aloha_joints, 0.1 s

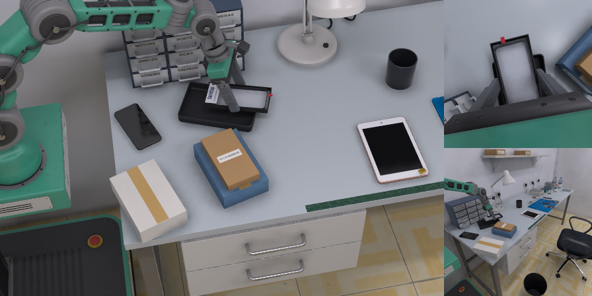R joints -16 17 30 72 14 47 25, 639 102 67, 27 -10 -96, -35 -94 0, 79. Torso joints 435. Camera 434 -1204 1474, 7 63 -78, 98 -18 -5
[-0.280, 0.290, 0.532, 1.250, 0.244, 0.820, 0.438, 0.72, 0.435]

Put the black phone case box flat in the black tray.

[-0.331, 0.206, 0.565, 1.343, 0.270, 0.801, 0.520, 0.67, 0.435]
